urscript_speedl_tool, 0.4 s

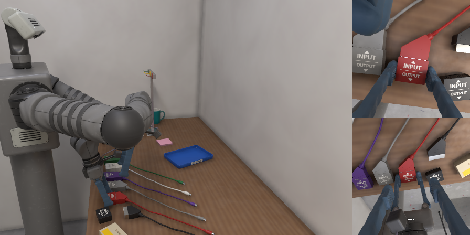R -189 510 897, -25 97 -6, 25 0 -97, 70. L -256 643 895, 25 97 6, 23 0 -97, 54. Camera 663, 1 33 95, 100 -2 0

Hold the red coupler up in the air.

speedl(in_tool([0.000, 0.000, 0.000, 0.00, 0.00, 0.00]), a=5) # right
rq_move(111) # right
speedl(in_tool([0.011, -0.001, -0.042, 0.00, 0.00, 0.00]), a=5) # left
rq_move(174) # left
